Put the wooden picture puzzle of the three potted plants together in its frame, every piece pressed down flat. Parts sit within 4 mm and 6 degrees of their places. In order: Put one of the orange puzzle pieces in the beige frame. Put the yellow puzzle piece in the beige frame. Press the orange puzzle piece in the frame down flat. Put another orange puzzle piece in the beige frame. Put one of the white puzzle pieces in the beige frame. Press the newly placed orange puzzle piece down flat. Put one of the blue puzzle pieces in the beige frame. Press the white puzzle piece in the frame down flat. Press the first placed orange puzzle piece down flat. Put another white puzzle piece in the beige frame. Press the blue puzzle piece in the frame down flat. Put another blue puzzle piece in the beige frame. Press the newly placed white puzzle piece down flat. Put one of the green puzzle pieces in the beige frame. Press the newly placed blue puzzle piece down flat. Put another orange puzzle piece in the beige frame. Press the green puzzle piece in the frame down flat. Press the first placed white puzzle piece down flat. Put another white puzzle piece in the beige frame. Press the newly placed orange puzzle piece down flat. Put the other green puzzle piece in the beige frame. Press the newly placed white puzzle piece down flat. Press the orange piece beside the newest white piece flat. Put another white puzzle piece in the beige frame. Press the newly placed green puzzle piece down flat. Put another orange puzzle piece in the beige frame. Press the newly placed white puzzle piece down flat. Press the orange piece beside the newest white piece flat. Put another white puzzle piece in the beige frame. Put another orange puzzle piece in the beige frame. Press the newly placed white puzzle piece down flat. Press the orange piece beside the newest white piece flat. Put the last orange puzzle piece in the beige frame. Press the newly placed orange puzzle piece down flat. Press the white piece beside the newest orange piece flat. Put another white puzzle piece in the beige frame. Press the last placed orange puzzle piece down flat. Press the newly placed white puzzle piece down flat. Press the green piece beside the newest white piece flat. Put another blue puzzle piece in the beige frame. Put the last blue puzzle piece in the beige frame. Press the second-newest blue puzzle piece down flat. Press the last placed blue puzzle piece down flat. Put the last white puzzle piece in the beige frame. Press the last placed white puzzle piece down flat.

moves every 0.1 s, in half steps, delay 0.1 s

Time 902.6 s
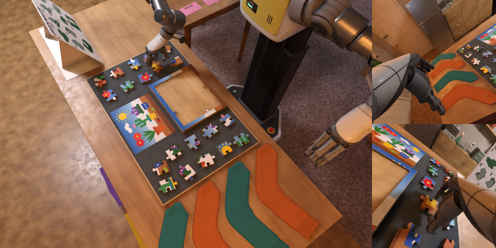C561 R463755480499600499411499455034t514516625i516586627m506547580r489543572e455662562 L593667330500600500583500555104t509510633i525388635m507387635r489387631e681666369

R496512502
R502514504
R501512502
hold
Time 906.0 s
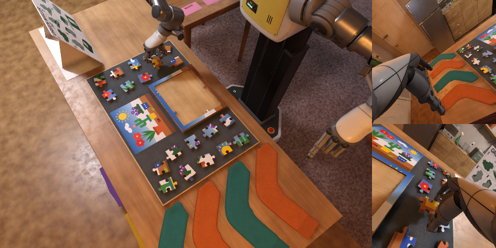C561 R462750480500600500410500456026t515521622i517578624m507549568r489547561e455658563 L593667330500600500583500555074t509510633i516388634m506452586r489457576e681666369

hold
R504498500497500499500 L496504506t501495501i500508502r500500499
R512492496493498499500 L490516512t501492501i500512502
R524492490487498497500 L478538522t502490501i500513501
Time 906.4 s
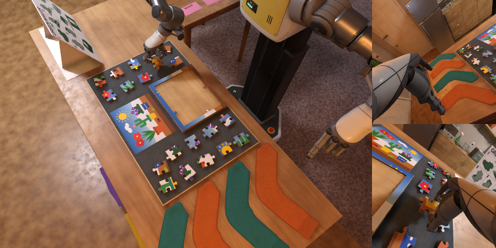C561 R462750480500600500410500456026t515521622i517578624m507549568r488547561e455658563 L592667330500600500583500555071t509509633i516390635m506453580r490457571e681666369

R539494480487498496500 L465562533t502490500i500511499
R550498470487498496500 L453582544t502491499i500509495
R557498462489496496500 L444594548498502501500t502491496i500509492
R555500459494496496500 L444596548t502491493i500509490
